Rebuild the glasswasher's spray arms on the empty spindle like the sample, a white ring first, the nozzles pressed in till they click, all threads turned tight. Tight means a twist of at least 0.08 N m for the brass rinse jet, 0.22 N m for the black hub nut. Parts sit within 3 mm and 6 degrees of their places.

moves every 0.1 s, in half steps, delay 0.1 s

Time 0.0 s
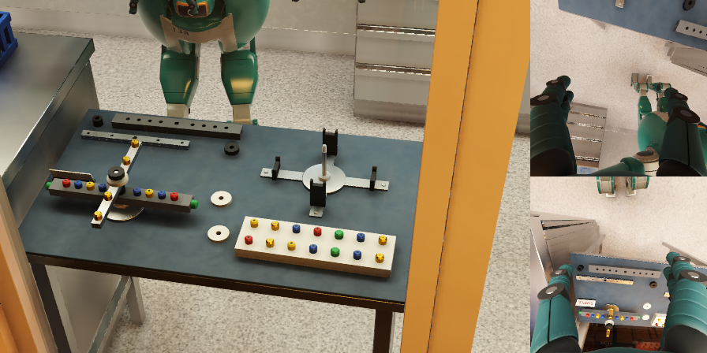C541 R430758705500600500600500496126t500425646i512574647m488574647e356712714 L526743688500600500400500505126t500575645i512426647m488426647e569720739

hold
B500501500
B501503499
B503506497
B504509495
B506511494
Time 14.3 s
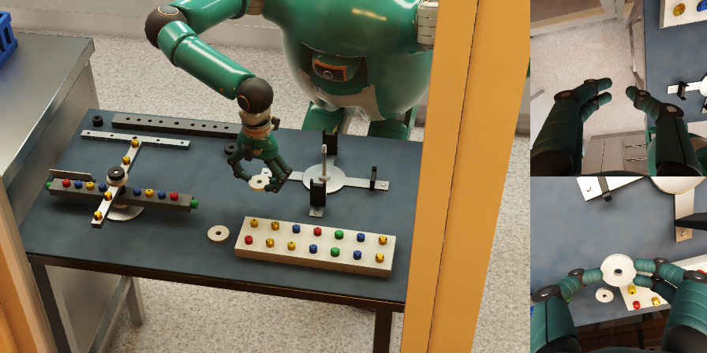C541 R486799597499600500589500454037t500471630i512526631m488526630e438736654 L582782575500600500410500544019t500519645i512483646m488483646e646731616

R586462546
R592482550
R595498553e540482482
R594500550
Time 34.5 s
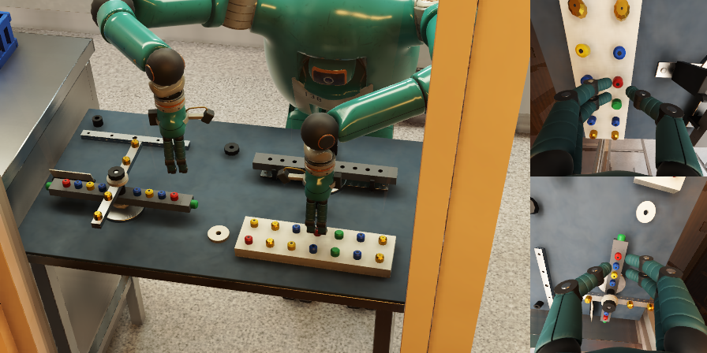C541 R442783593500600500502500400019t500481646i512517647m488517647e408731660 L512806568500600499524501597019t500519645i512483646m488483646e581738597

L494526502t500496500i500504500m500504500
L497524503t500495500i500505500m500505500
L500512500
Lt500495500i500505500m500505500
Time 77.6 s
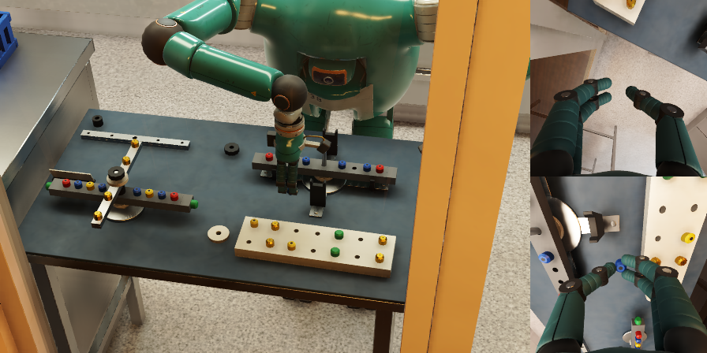C541 R499800596499600499477499403006t500488645i512512646m488511646e434733634 L577782560498600496487503599019t500519645i512483647m488483646e633728614

R490500610502498499500
R490504605
R492504586
R493504560500500500500
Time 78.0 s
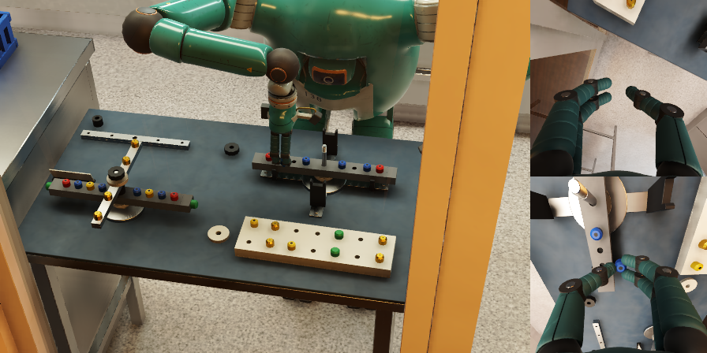C541 R497800618500600499478499402006t500488645i512512646m488511646e426732640 L577782560498600496487503599019t500519645i512483647m488483646e633728614

R497506533
R499508515
hold
R500504500e504492501
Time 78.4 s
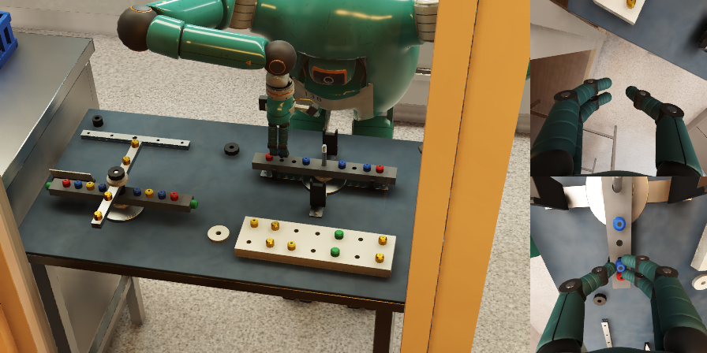C541 R496801622500600499478499402006t500488645i512512646m488511646e424732642 L577782560498600496487503599019t500519645i512483647m488483646e633728614

Re504492501
hold
hold
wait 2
R499504498
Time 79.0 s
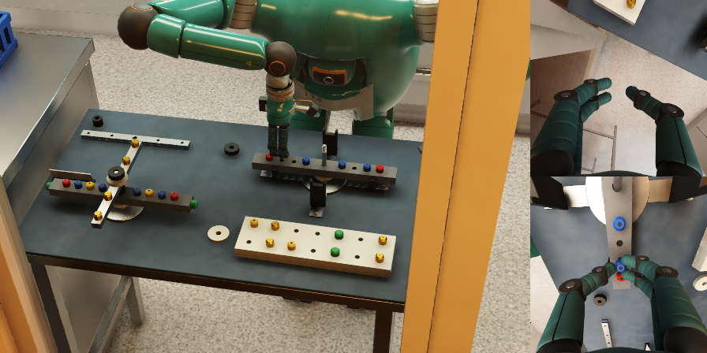C541 R496801622500600499478499402006t500488645i512512646m488511646e424731642 L577782560498600496487503599019t500519645i512483647m488483646e633728614

R499508498502500499500
R499510498
R500510500
R500510500
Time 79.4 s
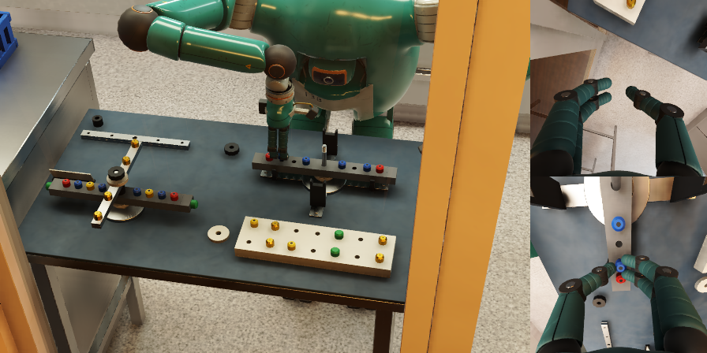C541 R496803622500600500478500402006t500488645i512512646m488511646e424732641 L577782560498600496487503599019t500519645i512483647m488483646e633728614

R500508500
R500508500
hold
hold
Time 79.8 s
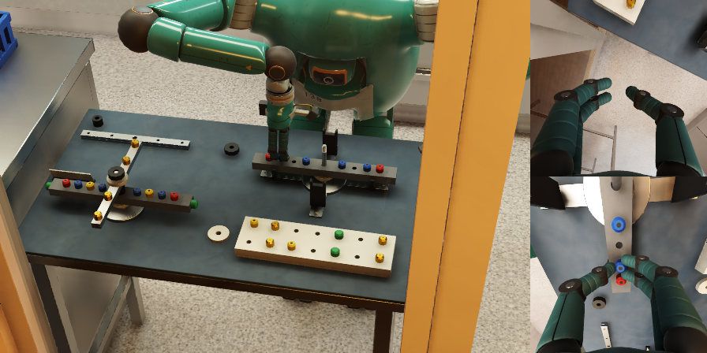C541 R496804622500600500478500402006t500488645i512512646m488511645e424732641 L577782560498600496487503599019t500519645i512483647m488483646e633728614

hold
R500510500t500515494i500488495m500490497
R500514500t500519491i500485493m500487495
R498516501i500485493
R498520501m500487495
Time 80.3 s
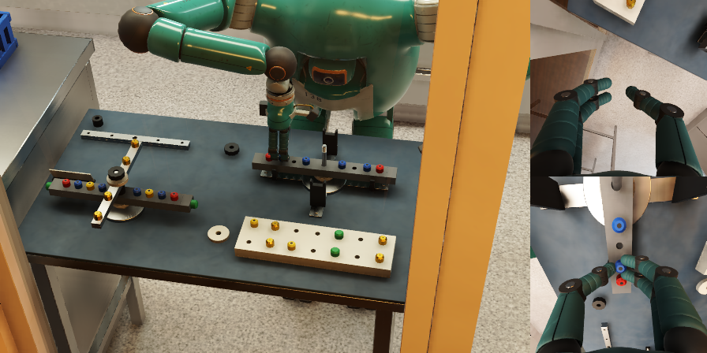C541 R496804622500600499478499402005t500488645i512511645m488510645e424733641 L577782561498600496487503599019t500519645i512483647m488483646e633728614

R498524501
R500528500
R500530500
R497530499i500486494m500486494
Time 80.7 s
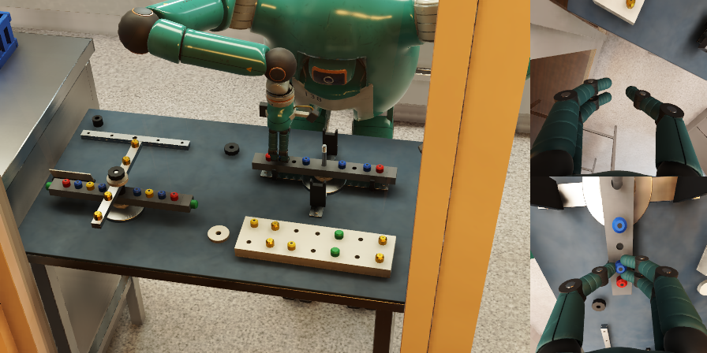C541 R496806622500600499478499402004t500489644i512511645m488510645e425734641 L577782561498600496487503599019t500519645i512483647m488483646e633728614

hold
hold
hold
R499522498t500509496i500492497m500493497
R499514498t500501500i500499500m500499500
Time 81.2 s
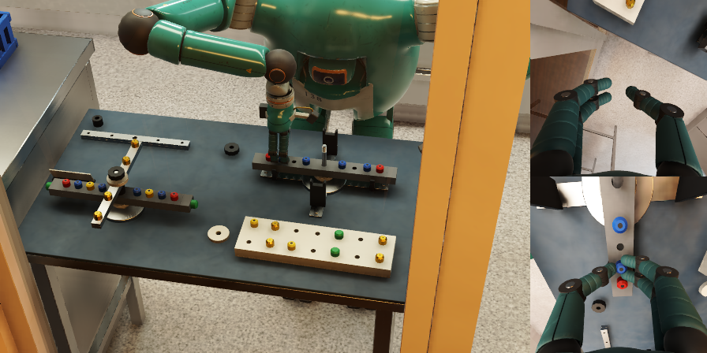C541 R496806622500600499478499402004t500489644i512511645m488511645e424734641 L577782561498600496487503599019t500519645i512483647m488483646e633728614

R500508500500500500500t500499500i500501500m500501500
R500500500t500498500i500503500m500503500
R499484498t500498500
R497468492
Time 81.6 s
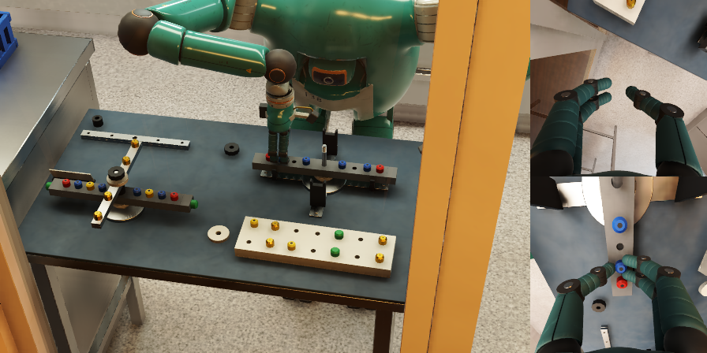C541 R496805622500600499478500402010t500486644i512514645m488513645e424733641 L577782560498600496487503599019t500519645i512483647m488483646e633728614

R489468470
R477478442t500498501i500502501m500502501
R469488418t500497501m500503501
R463494403t500496501i500502501e507508491
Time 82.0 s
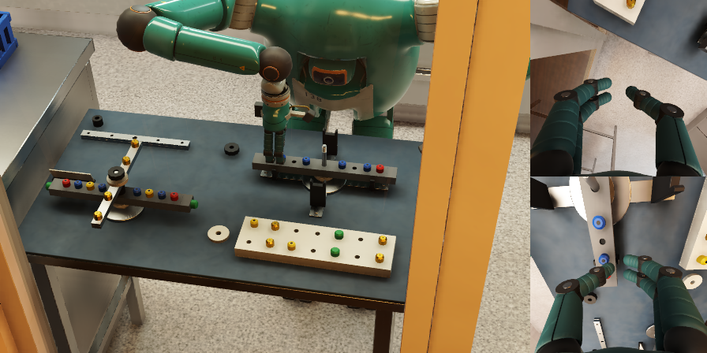C541 R492799611500600500478500402013t500485644i512516646m488515646e424733642 L577782560498600496487503599019t500519645i512483647m488483646e633728614

R461498397500502500500t500497501i500502501m500502501e514504486
R461502395500502500500
R461510397
R463516401m500501500
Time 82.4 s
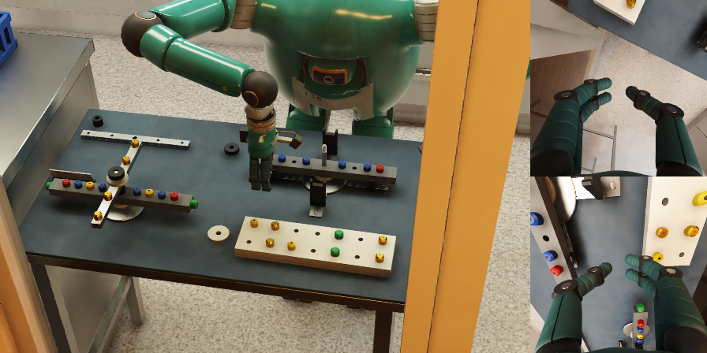C541 R484800589501600501477501403018t500482645i512517647m488517646e427735638 L577782560498600496487503599019t500519645i512483647m488483646e633727614

R473524425
R483528453
R492524477498502501500
R497516492
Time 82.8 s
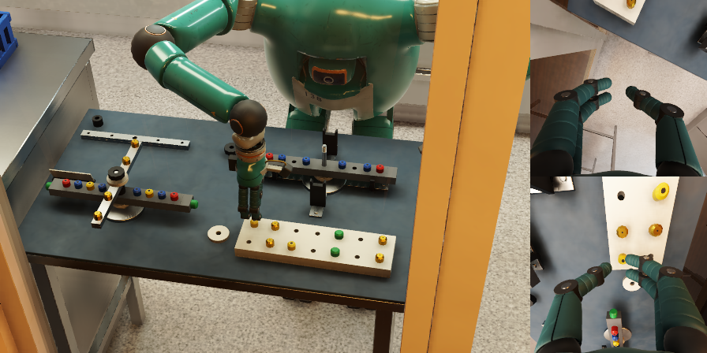C541 R480805577500600500477501403018t500482645i512517647m488518646e431740634 L577782560498600496487503599019t500519645i512483647m488483646e633727614

hold
R502504499
hold
hold
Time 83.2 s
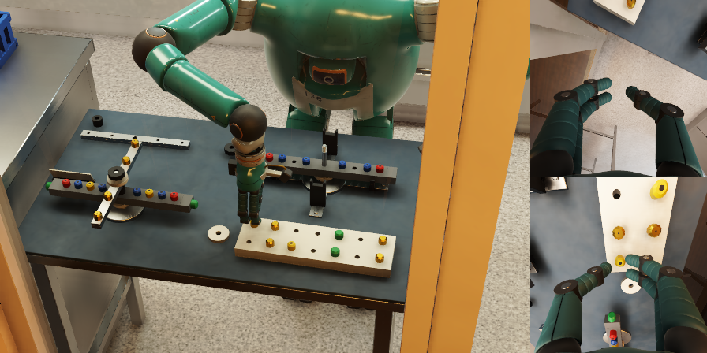C541 R480806577500600500476500403018t500482645i512517647m488518646e431741634 L577782560498600496487503599019t500519645i512483647m488483646e633727614

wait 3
R498514501
R497526503t500504500i500495500m500496500
R499524503503500501500t500505500
R500514500t500505500i500494500m500496500
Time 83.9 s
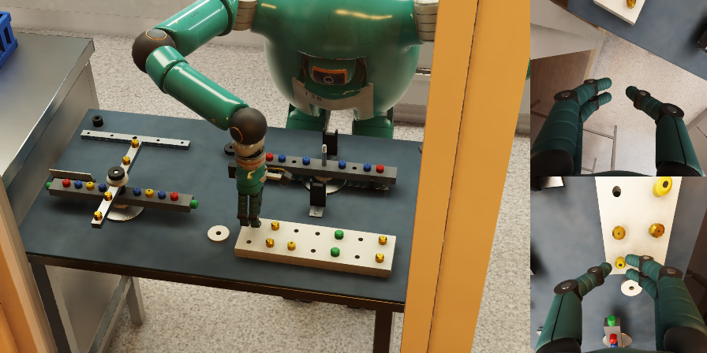C541 R480809577500600500476500403015t500484645i512515647m488516646e431743634 L577782560498600496487503599019t500519645i512483647m488483646e633727614

Rt500505500i500494500m500495500
Rt500505500i500497500
Rt500502499i500498499m500499500
Rt500505497i500495497m500497498
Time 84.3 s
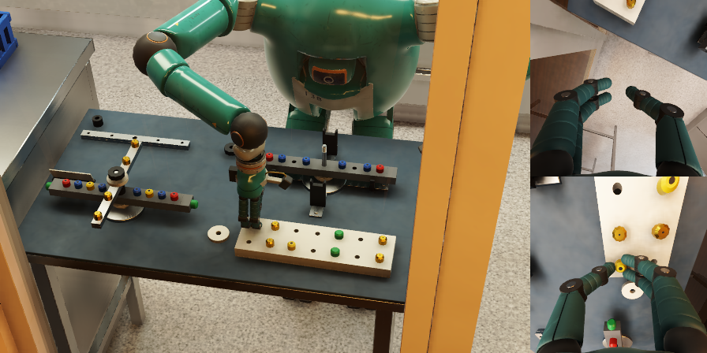C541 R480810577500600501476501403008t500487646i512512647m488513647e431743633 L577782560498600496487503599019t500519645i512483647m488483646e633727614

R500498500t500509495i500492496m500494497
R501482502t500511495i500491496m500492496e499484503
R503464508t500510496i500492497m500493497e498474507
R517456530
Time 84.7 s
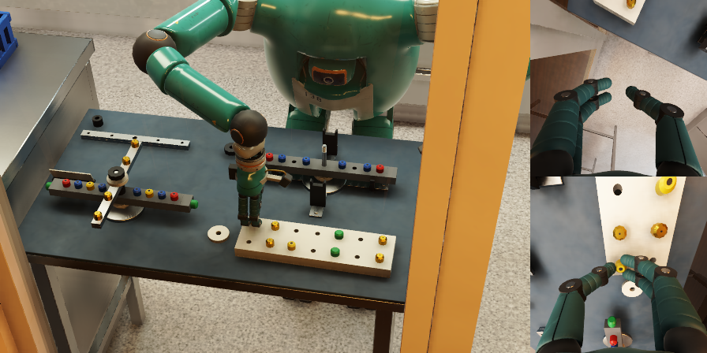C541 R480807578500600501476501403006t500488645i512511646m488512646e431740634 L577782560498600496487503599019t500519645i512483647m488483646e633728614

R533456556498498501500
R542466578
R549482591
R550492595e490476514
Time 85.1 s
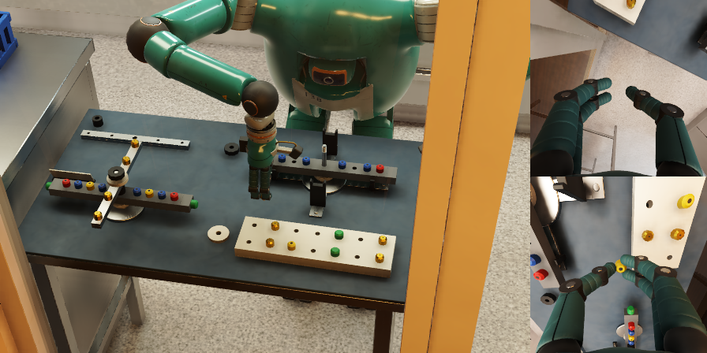C541 R488800593499600499477499403006t500488645i512511646m488512646e428735637 L577782560498600496487503599019t500519645i512483647m488483646e633728614

R553498596500498500500
R550502595
R548504589
R538502571
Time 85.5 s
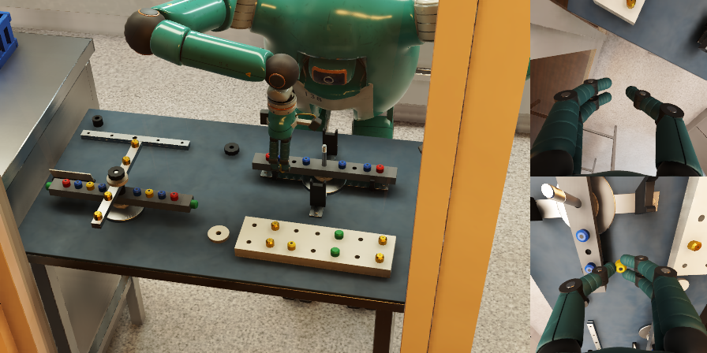C541 R499800613499600499478499402006t500488645i512511646m488512646e429732638 L577782560498600496487503599019t500519645i512483647m488483646e633728614

R529504551
R516506528
R508506512
R501504504
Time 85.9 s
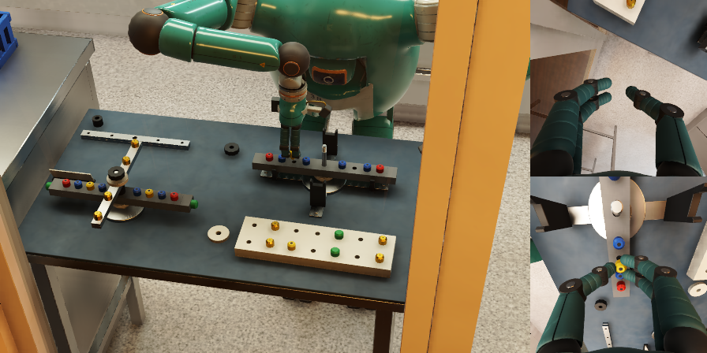C541 R503801621499600499478499402006t500488645i512511646m488512646e430731637 L577782560498600496487503599019t500519645i512483647m488483646e633728614

R501504502
R500502500
hold
hold
hold
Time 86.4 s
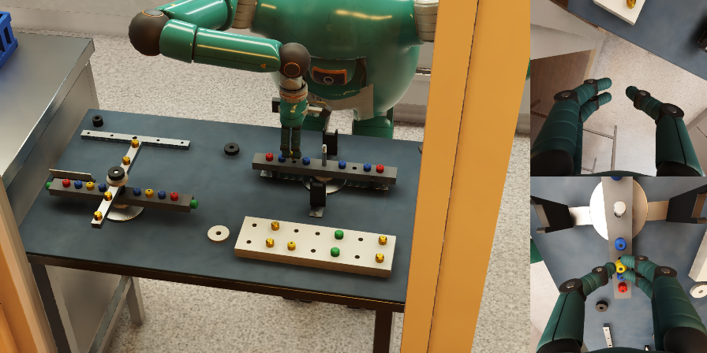C541 R503801621499600499478499402006t500488645i512511646m488512646e430732637 L577782560498600496487503599019t500519645i512483647m488483646e633728614

hold
R499506498
R501510496502498499500
R501512497e501504497
R500512500e502500499
R500510500
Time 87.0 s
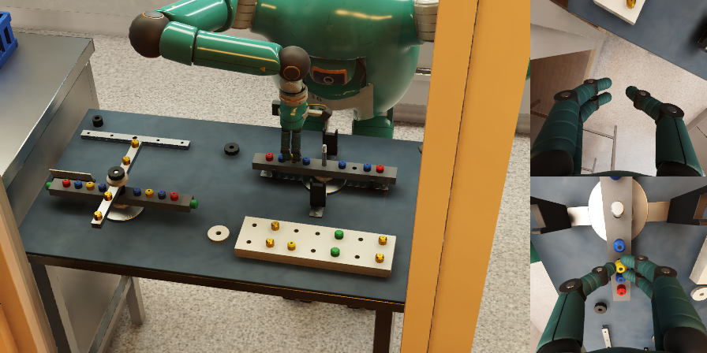C541 R503803620500600500479500402006t500488645i512511646m488512646e431732636 L577782560498600496487503599019t500519645i512483647m488483646e633728614

R500508500
R500508500
hold
hold
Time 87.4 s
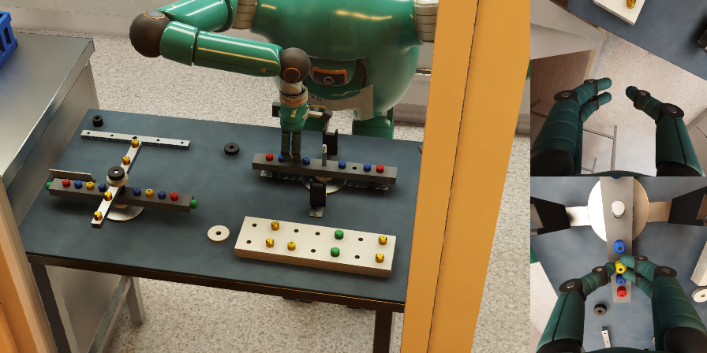C541 R503804620500600500479500402006t500488645i512510646m488512645e431732636 L577782560498600496487503599019t500519645i512483647m488483646e633728614

R500510500502502499500t500512495i500492497m500492497
R500514500t500518491i500487495m500487495
R500518500t500519490i500486494m500486494
R500522500t500519490
R498526501m500486495
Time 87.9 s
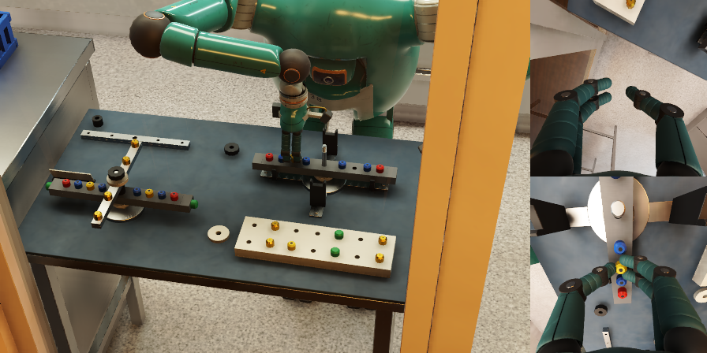C541 R503804621500600500478500402004t500489644i512508645m488512645e431733636 L577782561498600496487503599019t500519645i512483647m488483646e633728614

R498528501
R498532501
R498534501
R500530500503500501500
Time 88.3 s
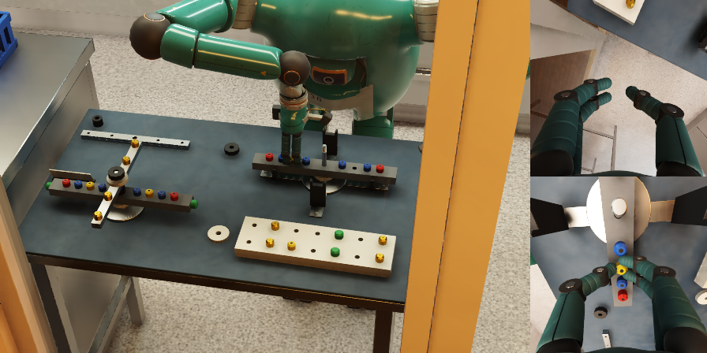C541 R503806621500600500478500402003t500490643i512508645m488513645e431734636 L577782561498600496487503599019t500519645i512483647m488483646e633728614

hold
hold
R498522501t500509497i500493498m500492498
R498516501t500501500i500500501m500499500
R500510500t500498500i500502500m500501500
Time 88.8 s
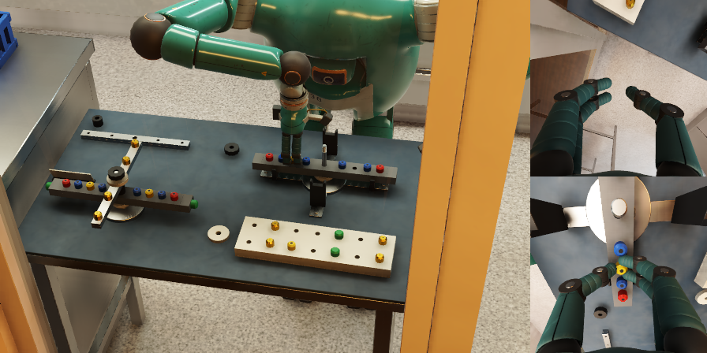C541 R503806621500600500478500402003t500490643i512508645m488513645e431734636 L577782561498600496487503599019t500519645i512483647m488483646e633728614

R500502500t500497500i500503500m500503500
R500486500
R499470496
R498466475i500501500
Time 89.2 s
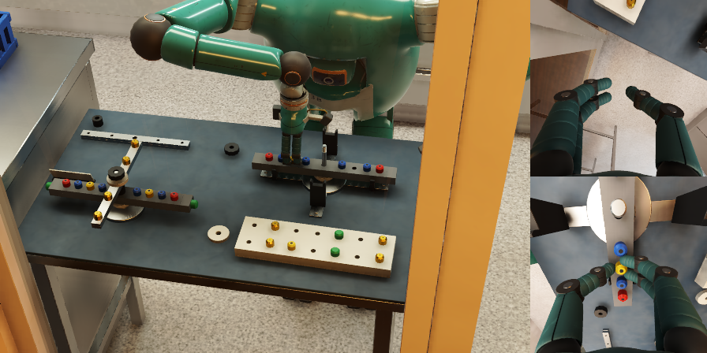C541 R503805621499600501478501402009t500487644i512510645m488516645e431733636 L577782560498600496487503599019t500519645i512483647m488483646e633728614

R495476451t500498501i500504501m500500501
R493488426500502500500t500497501i500505501e516500490
R491494410t500496501i500505501m500501501e519502487
R493498401t500497501
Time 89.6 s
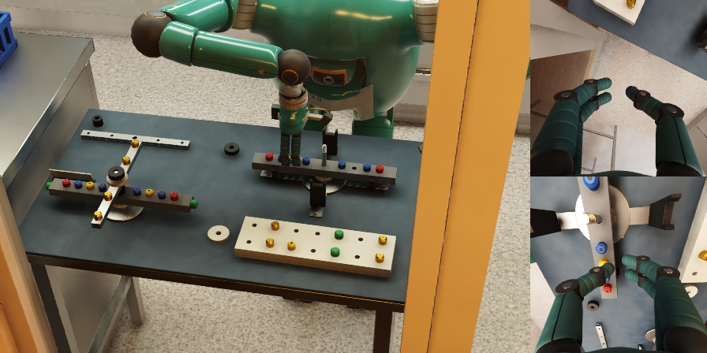C541 R502799608500600501477501403013t500485644i512514646m488516646e434732635 L577782560498600496487503599019t500519645i512483647m488483646e633728614

R492500399i500502501
R491502401
R491502401
R493500401497502499500t500499500i500501500e548512474
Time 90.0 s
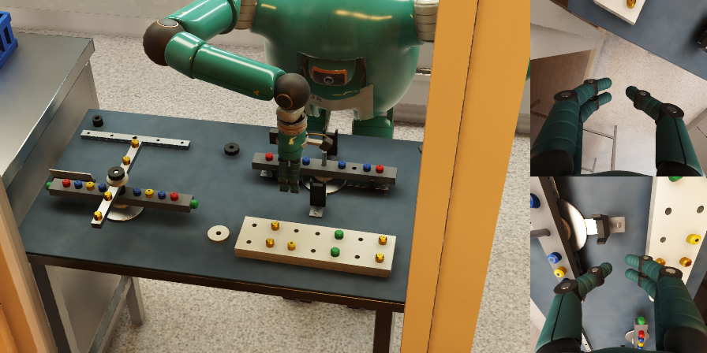C541 R501799587500600502477501403017t500482645i512517647m488517646e441736629 L577782560498600496487503599019t500519645i512483647m488483646e633728614

R493502401e555514474
R492508405e559518475
R492516416
R495522438
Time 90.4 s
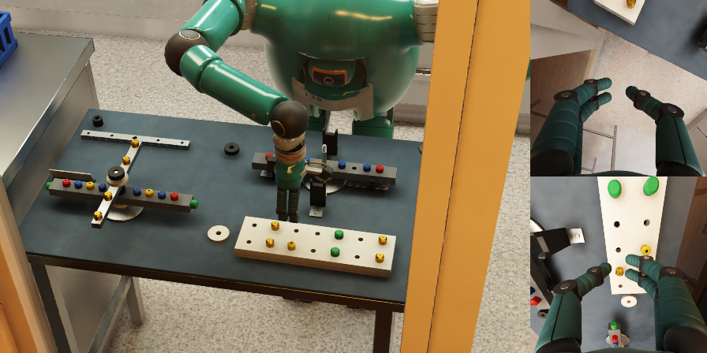C541 R499801566500600501476501403018t500481645i512518647m488517646e454740624 L577782560498600496487503599019t500519645i512483647m488483646e633728614

R497530463
R498524482
R498516494
R500508500
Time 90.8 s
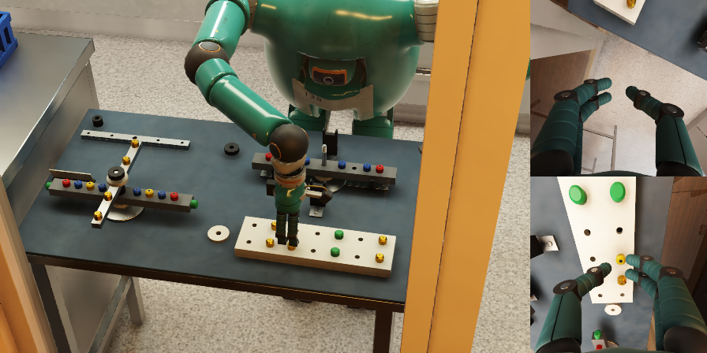C541 R499805559500600501476501403018t500481645i512518647m488517646e459744622 L577782560498600496487503599019t500519645i512483647m488483646e633728614

R500504500
hold
hold
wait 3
R500514500
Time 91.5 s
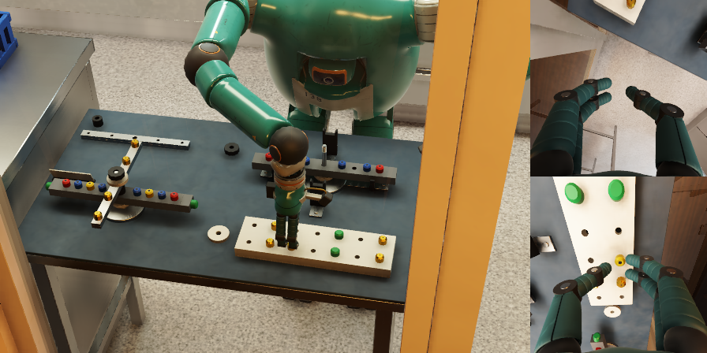C541 R499806559500600500476500403018t500481645i512518647m488517646e459744622 L577782560498600496487503599019t500519645i512483647m488483646e633728614

R501526502t500503501i500496500m500497501
R503524501t500504501i500495500m500496501
R500512500t500504500i500495500m500495500
Rt500506500i500495500m500494500
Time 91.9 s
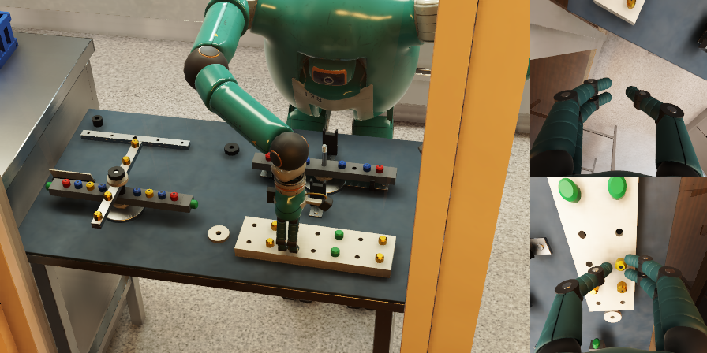C541 R499810559500600500476500403014t500483646i512515647m488515647e458746622 L577782560498600496487503599019t500519645i512483647m488483646e633728614

R500502500t500506500i500495500m500494500
Rt500501500i500499500m500499500
Rt500504498i500496498m500497498
Rt500508495i500493496m500493496
